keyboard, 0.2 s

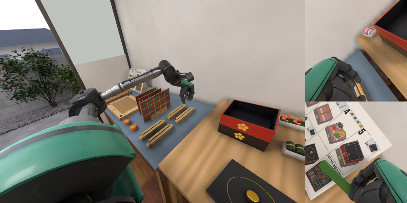R 633 260 -345, 3 100 3, 38 -4 93, 0, tips 16 40 124, 20 55 126, 5 53 125, -13 48 122, -28 50 110. L 139 285 481, 1 100 3, -83 2 -56, 25, tips 15 -27 124, 21 -67 125, 5 -66 125, -12 -66 122, -28 -68 109. Base. Head 56 23. Camera 440, -8 48 87, 99 16 0

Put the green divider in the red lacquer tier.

B -16 39 0.0
